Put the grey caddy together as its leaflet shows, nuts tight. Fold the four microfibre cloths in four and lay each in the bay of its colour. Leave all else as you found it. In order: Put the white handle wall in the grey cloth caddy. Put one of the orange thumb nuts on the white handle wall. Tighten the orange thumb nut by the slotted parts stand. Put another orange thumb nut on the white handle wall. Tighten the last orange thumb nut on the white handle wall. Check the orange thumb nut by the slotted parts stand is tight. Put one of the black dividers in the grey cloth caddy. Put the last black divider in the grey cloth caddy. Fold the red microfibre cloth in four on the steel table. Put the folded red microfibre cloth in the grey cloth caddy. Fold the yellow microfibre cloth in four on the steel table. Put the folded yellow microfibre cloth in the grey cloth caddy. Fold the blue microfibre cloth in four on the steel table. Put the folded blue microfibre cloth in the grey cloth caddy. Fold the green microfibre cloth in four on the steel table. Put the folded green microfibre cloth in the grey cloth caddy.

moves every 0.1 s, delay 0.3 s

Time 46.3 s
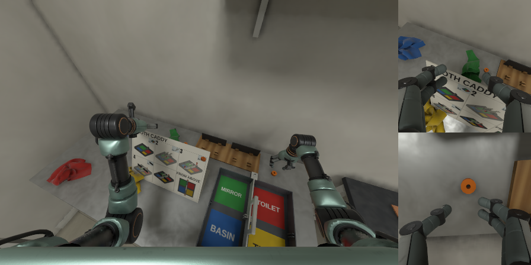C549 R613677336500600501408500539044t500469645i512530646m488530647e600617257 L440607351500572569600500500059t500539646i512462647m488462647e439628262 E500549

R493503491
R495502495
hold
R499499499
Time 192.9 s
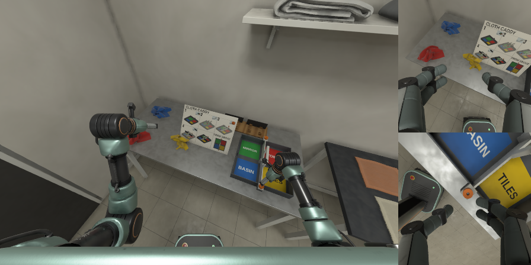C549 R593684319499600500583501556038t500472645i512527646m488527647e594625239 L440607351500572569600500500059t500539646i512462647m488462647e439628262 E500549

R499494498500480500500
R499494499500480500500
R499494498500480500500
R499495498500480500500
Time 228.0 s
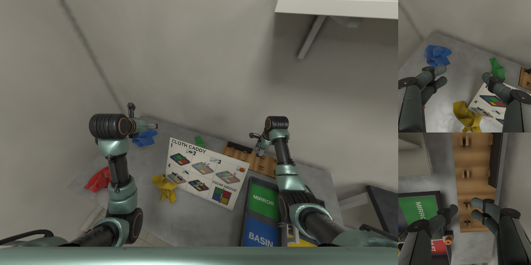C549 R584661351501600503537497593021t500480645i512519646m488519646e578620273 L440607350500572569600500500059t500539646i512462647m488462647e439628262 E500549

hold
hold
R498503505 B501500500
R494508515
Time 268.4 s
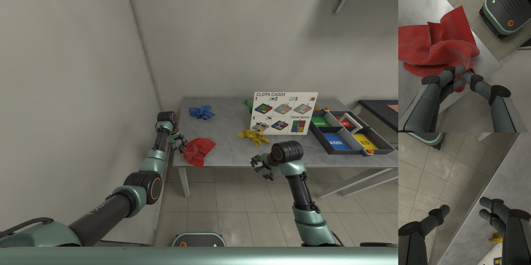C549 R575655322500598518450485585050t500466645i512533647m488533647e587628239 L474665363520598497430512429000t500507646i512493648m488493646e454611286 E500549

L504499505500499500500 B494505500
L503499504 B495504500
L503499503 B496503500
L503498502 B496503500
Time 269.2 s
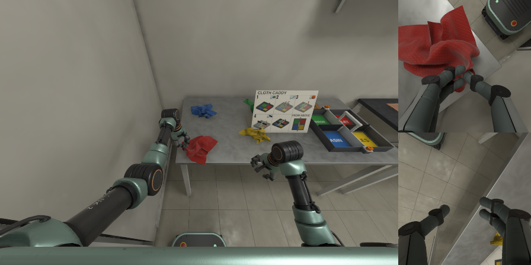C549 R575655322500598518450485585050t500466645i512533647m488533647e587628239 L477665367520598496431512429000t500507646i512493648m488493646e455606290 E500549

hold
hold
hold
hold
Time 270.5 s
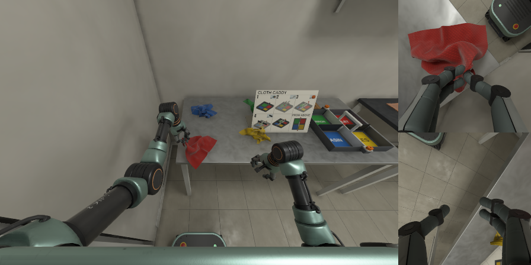C549 R575655322500598518450485585050t500466645i512533647m488533647e587628239 L478652369525597499434516426000t500507646i512494648m488493646e455606291 E500549

L505460499507496490500
L505459499507496490500i500521489
L505460499508495491500
L505461498508495491500
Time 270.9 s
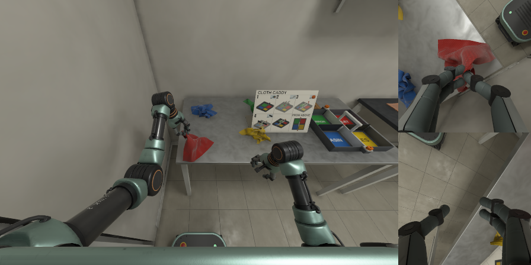C549 R575655322500598518450485585050t500466645i512533647m488533647e587628239 L480635370535593509441530425000t500507646i512494648m488493646e454608289 E500549

L505461498509495490500
L504461498509495490500
L504463498509495491500
L504462498509495491500
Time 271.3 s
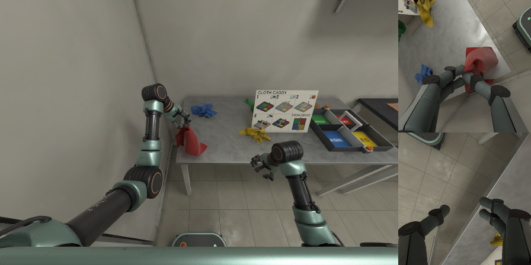C549 R575655322500598518450485585050t500466645i512533647m488533647e587628239 L483619370546586522451545425000t500506645i512494648m488494646e454609288 E500549

L504463498509495490500
L504464497509495490500
L503467496509496490500
L503466496509496490500
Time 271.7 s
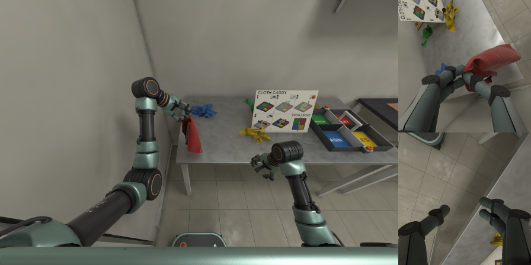C549 R575655322500598518450485585050t500466645i512533647m488533647e587628239 L485603370554576537464560429000t500506645i512494648m488494646e454610287 E500549

L502467496509496490500
L503468496509496490500
L503473496508497491500
L502480497506498494500
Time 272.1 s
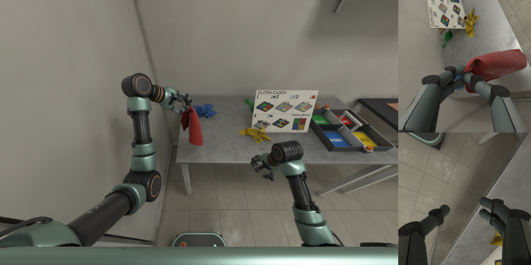C549 R575655322500598518450485585050t500466645i512533647m488533647e587628239 L487589369561562549477573435000t500506645i512494648m488494646e453611286 E500549

L501488498504499497500
hold
L499499499
hold
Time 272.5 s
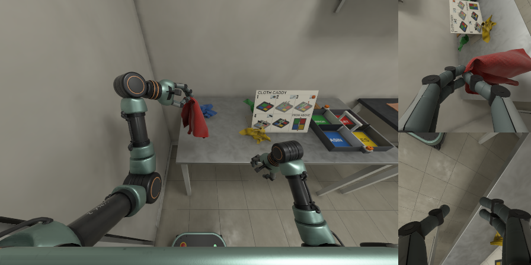C549 R575655322500598518450485585050t500466645i512533647m488533647e587628239 L488580369564551557487580442000t500506645i512494648m488494645e454612286 E500549

hold
hold
hold
hold
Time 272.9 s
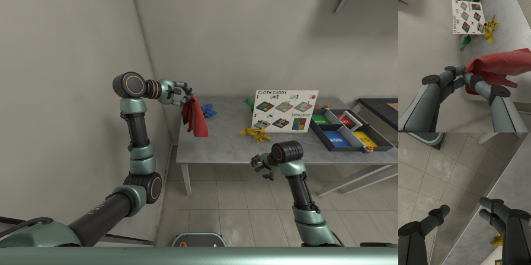C549 R575655322500598518450485585050t500466645i512533647m488533647e587628239 L488579369565550558488581443000t500506645i512494648m488494645e454612285 E500549

hold
B502499500
B510495500
L499499499 B523488499
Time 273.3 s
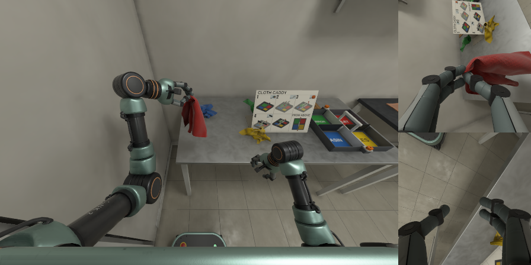C549 R575655322500598518450485585050t500466645i512533647m488533647e587628239 L488579369565550558488581443000t500506645i512494648m488494645e454612285 E500549

B536480498
B546474498
L504502505 B553471498
B554471497
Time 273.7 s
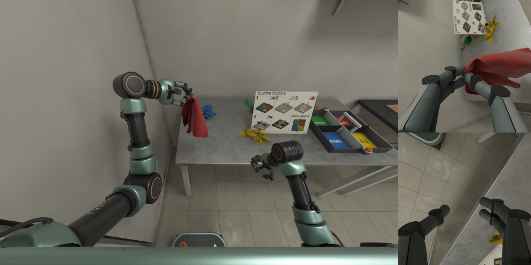C549 R576654323500598518450484585050t500466645i512533647m488533647e589628244 L488578370565549558488582444000t500506645i512494648m488494645e456612290 E500549

B552472497
B546475498
B536480499
B525487499
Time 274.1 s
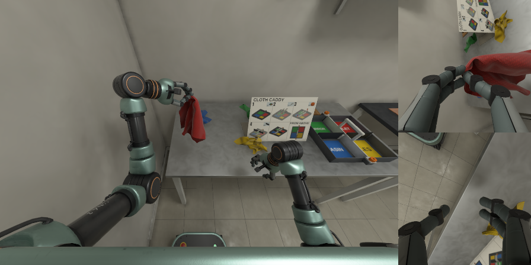C549 R575655322500598517450485585050t500466645i512533647m488533647e588628241 L488579369565550557488581443000t500506645i512494648m488494645e454611287 E500549

B511494499
hold
hold
hold
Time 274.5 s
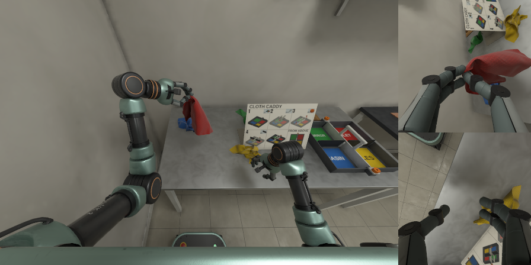C550 R575655321500598517450485585050t500466645i512533647m488533647e586628237 L487579368565550557488581443000t500506645i512494648m488494645e452612284 E500549

hold
hold
hold
hold
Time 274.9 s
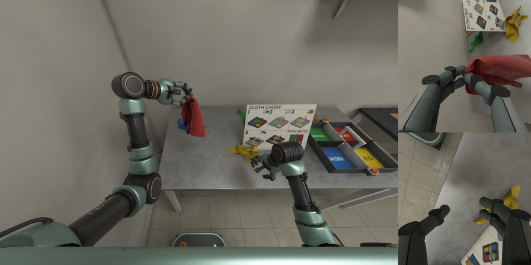C549 R575655322500598518450484585050t500466645i512533647m488533647e588628240 L488578369565550558488582443000t500506645i512494648m488494645e454612287 E500549

hold
hold
hold
hold
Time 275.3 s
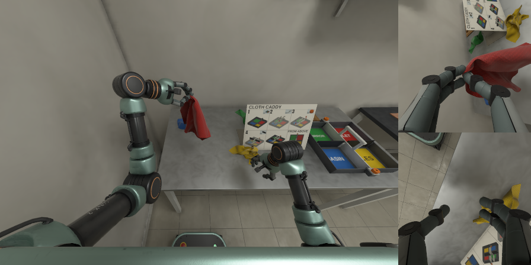C549 R575655322500598518450485585050t500466645i512533647m488533647e587628238 L488579369565550558488581443000t500506645i512494648m488494645e453612285 E500549

hold
hold
hold
hold
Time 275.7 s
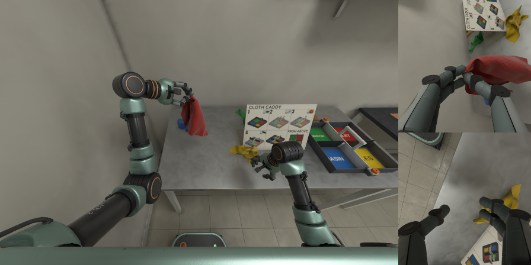C549 R575655322500598518450485585050t500466645i512533647m488533647e587628239 L488579369565550558488581443000t500506645i512494648m488494645e453612285 E500549

hold
hold
hold
hold
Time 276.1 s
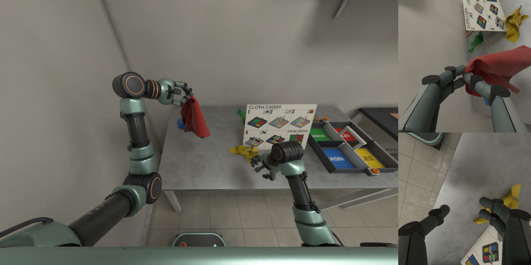C549 R575655322500598518450485585050t500466645i512533647m488533647e587628239 L488579369565550558488581443000t500506645i512494648m488494645e454612286 E500549

hold
hold
hold
hold
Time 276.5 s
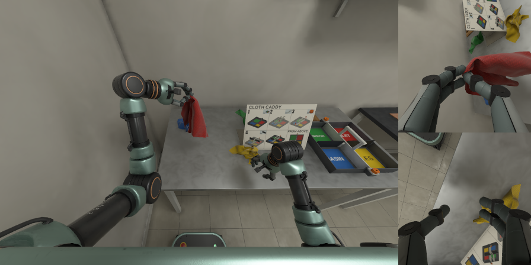C549 R575655322500598518450485585050t500466645i512533647m488533647e587628239 L488579369565550558488581443000t500506645i512494648m488494645e453612285 E500549

hold
hold
hold
hold
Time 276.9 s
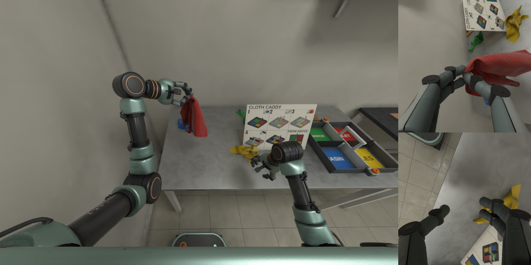C549 R575655322500598518450485585050t500466645i512533647m488533647e587628239 L488579369565550558488581443000t500506645i512494648m488494645e453612285 E500549

hold
hold
hold
hold
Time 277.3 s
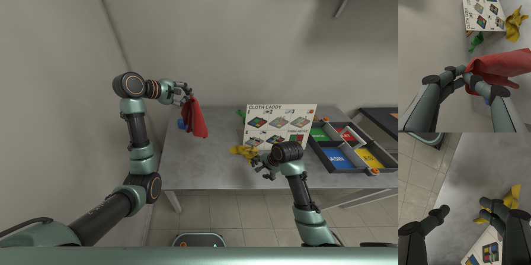C549 R575655322500598518450485585050t500466645i512533647m488533647e587628239 L488579369565550558488581443000t500506645i512494648m488494645e453612285 E500549

hold
hold
hold
hold
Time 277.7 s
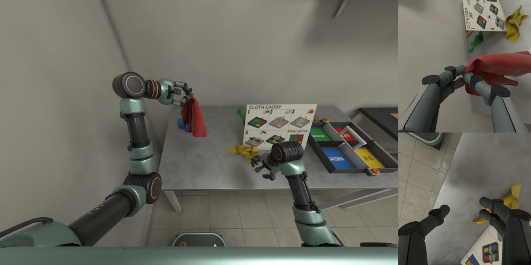C549 R575655322500598518450485585050t500466645i512533647m488533647e587628239 L488579369565550558488581443000t500506645i512494648m488494645e453612285 E500549

hold
hold
hold
hold
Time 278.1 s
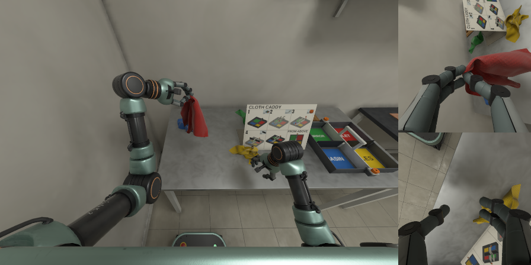C549 R575655322500598518450485585050t500466645i512533647m488533647e587628239 L488579369565550558488581443000t500506645i512494648m488494645e453612285 E500549

hold
hold
hold
hold
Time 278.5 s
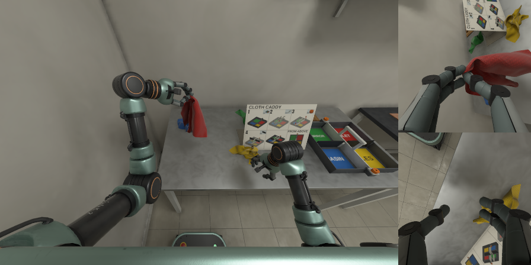C549 R575655322500598518450485585050t500466645i512533647m488533647e587628239 L488579369565550558488581443000t500506645i512494648m488494645e453612285 E500549

hold
hold
hold
hold
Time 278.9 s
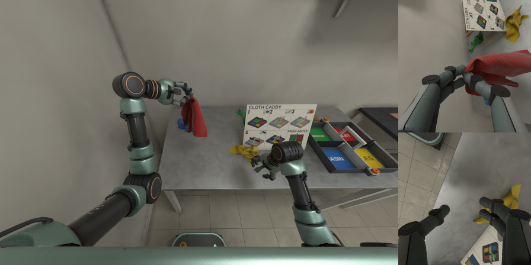C549 R575655322500598518450485585050t500466645i512533647m488533647e587628239 L488579369565550558488581443000t500506645i512494648m488494645e453612285 E500549

hold
hold
hold
R494498501503499503500t500495500i500505500m500505500
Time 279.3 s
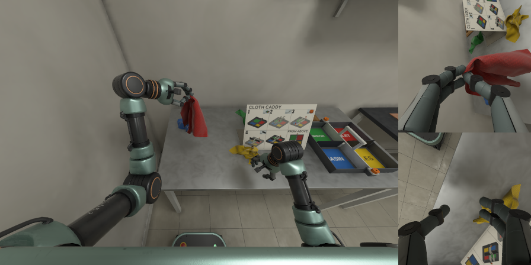C549 R575655322500598518450485585050t500466645i512533647m488533647e587628239 L488579369565550558488581443000t500506645i512494648m488494645e453612285 E500549

R489498504507497507500
R485498507510495510500i500505500
R482498508512495512500
R480497509513495512500
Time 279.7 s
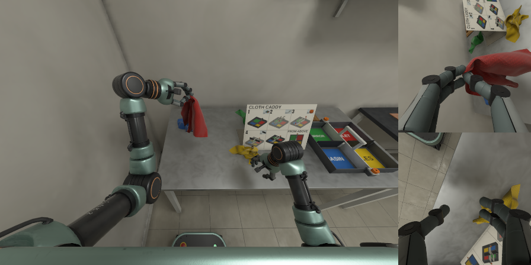C549 R574655323497598520450481584053t500464645i512534647m488535647e589627237 L488579369565550558488581443000t500506645i512494648m488494645e453612285 E500549

R480497509513494512500
R480497509513494513500
R480497509513494513500
R480497509513494513500
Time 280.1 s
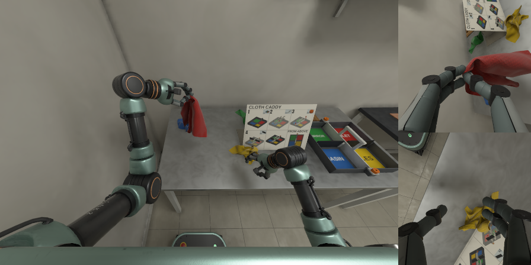C549 R566654327480592535449460576059t500461645i512538647m488537647e594625232 L488579369565550558488581443000t500506645i512494648m488494645e453612286 E500549

R480498508513494513500
R481498509513495513500
R480498509513495513500
R480498509513494512500
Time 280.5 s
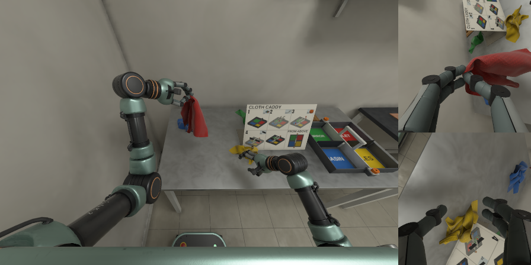C549 R558653331461579548452438562059t500461645i512538647m488538647e597623227 L488579369565550558488581443000t500506645i512494648m488494645e453612286 E500549

R480498509513494512500
R480498509513495513500
R480498509513495513500
R479498510513494513500
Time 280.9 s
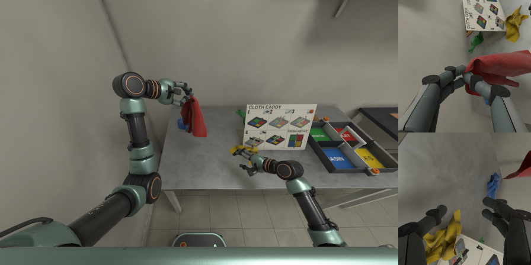C549 R550652335446563556459423548059t500461645i512538647m488538647e595624224 L488579369565550558488581443000t500506645i512494648m488494645e453612286 E500549

R479498510513494512500
R480498510513494512500
R480498510513495512500
R483498508511496510500
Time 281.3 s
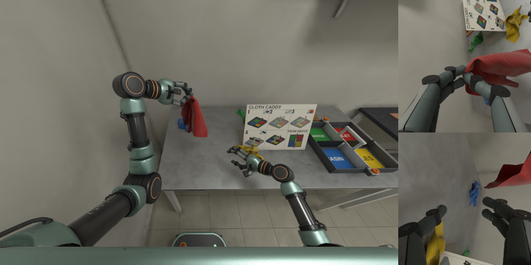C549 R542651339432542561471409530059t500461645i512538647m488538647e588627225 L488579369565550558488581443000t500506645i512494648m488494645e453612286 E500549

R487498505508497508500
R493499502504498504500
hold
hold
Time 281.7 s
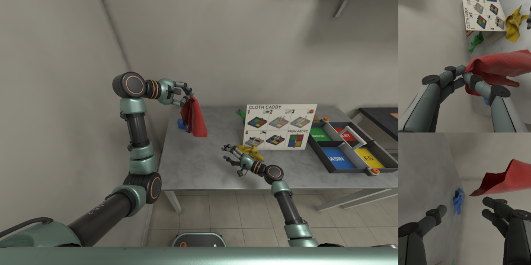C549 R533650344423518561486402511059t500461645i512538647m488538647e579631229 L488579369565550558488581443000t500506645i512494648m488494645e454612285 E500549

hold
hold
hold
hold
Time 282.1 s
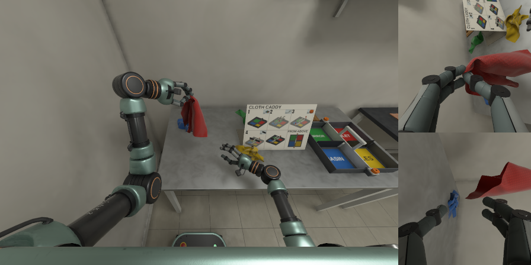C549 R532650345421514560489401509059t500461645i512538647m488538647e578631230 L488579369565550558488581443000t500506645i512494648m488494645e454612286 E500549

R500500499
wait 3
R500499499498500501500t500501500i500499500m500499500 L499500498502503503500
R500499499495499503500t500507499i500495499m500495499 L498502497505506506500
R500498500492499504500t500503500i500497500m500496500 L497503497507509509500
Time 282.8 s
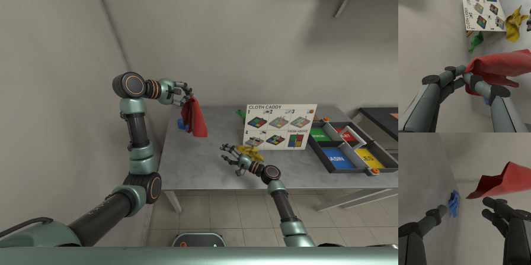C549 R532651345421514560489401509059t500461645i512538647m488538647e578631230 L488579369565550558488581443000t500506645i512494648m488494645e453612286 E500549

R500498501490500505500t500506499i500495499m500495499 L497504497508510510500
R500498501489500505500t500513497i500489498m500489498 L497504497508511511500
R500499500489500505500t500503500i500497500m500497500 L497505496508512512500
R500499500490500505500t500497501i500501501m500502501 L497504496509512512500
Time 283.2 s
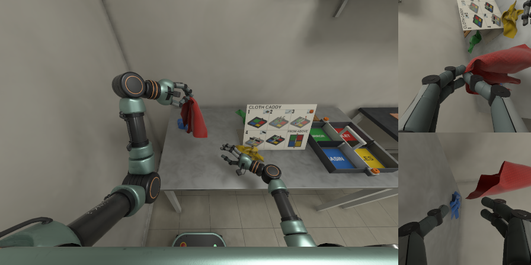C549 R533650345420516558493402517052t500465645i512535646m488534647e579631232 L487580368565552555476583450000t500506645i512494648m488494645e452611286 E500549

R501499500490500505500m500505501 L497504496509511511500
R501499500489500506500 L497505496508511511500
R500498500490499505500 L498505496508511511500
R500498500490499505500 L498504496508511511500
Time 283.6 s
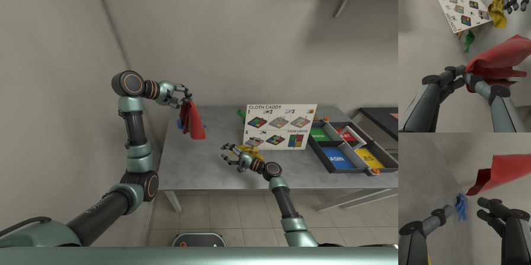C549 R533651345419519556500405532045t500469645i512531646m488531647e580630233 L486583367565556551455583466000t500506645i512494648m488494646e451611287 E500549

R501498501489500505500 L497504496509511512500
R501499500489500505500 L497504497508511512500
R500499500490500505500 L498505496508512511500
R500499500490500505500 L498505496508512511500
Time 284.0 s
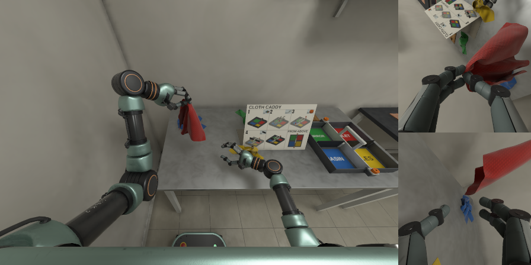C549 R533650346417520553506410544049t500467645i512532647m488533647e581630235 L486585366564560548440578482000t500506645i512494648m488494646e451611287 E500549

R500499501489500506500 L497505496509511511500
R500499501489499506500 L497504497509511511500
R500499500490499505500 L497505496509512510500
R501498500490500505500 L497504496509513509500
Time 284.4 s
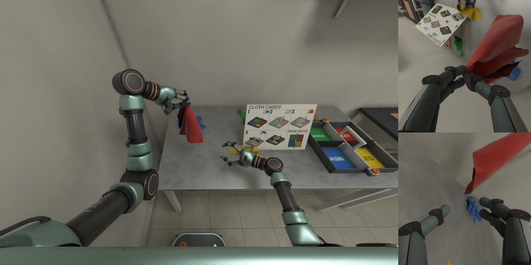C549 R533650346416522549513420559049t500466645i512532647m488533647e581630238 L484587365561566545425567504000t500506645i512494648m488494646e451610287 E500549

R501498500490500505500 L496504496509513508500
R500499500489500505500 L496504496509513508500
R500499501489500505500 L496504496509514508500
R500499501489500505500 L496503496509514508500
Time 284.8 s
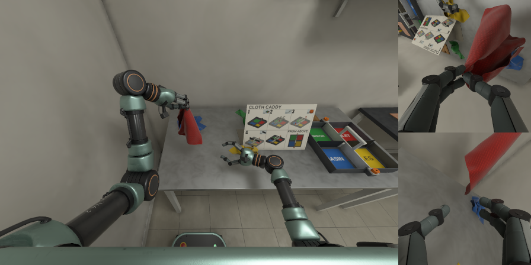C549 R534650346414522545519431570049t500466645i512532647m488533647e582629241 L483590364559568543420554525000t500506645i512494648m488494646e451611287 E500549

R501499500490499505500 L496503496509513508500
R501499500490499505500 L497504495509513508500
R500499500490500505500 L497504495509514508500
R500499500490500505500 L497503496508514507500
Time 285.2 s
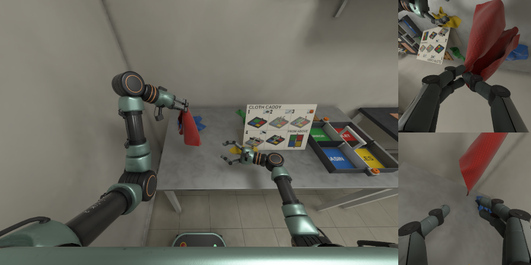C549 R534650347412523542523444580049t500466645i512532647m488533647e582629244 L482592362559569541421540546000t500506645i512494648m488494646e449611287 E500549

R500499500489500505500 L496504496509514508500
R500498501489500505500 L496504496509513508500
R500499501489500506500 L496504496509513508500
R501499500490500506500 L497503496509514507500
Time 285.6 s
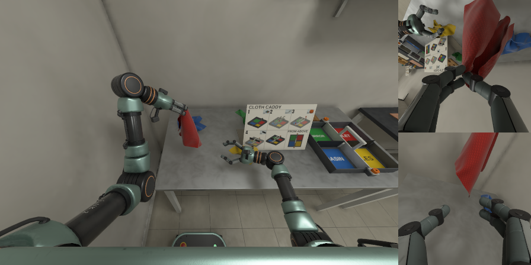C549 R534650347410522538526458587049t500466645i512532647m488533647e582628246 L481594361559571537429525565000t500506645i512494648m488494646e447612287 E500549

R501499500490499505500 L497504496509514507500
R500499500490499505500 L497504496509514508500
R500499501490500505500 L496504496509513508500
R500499500489500505500 L497504495509513508500
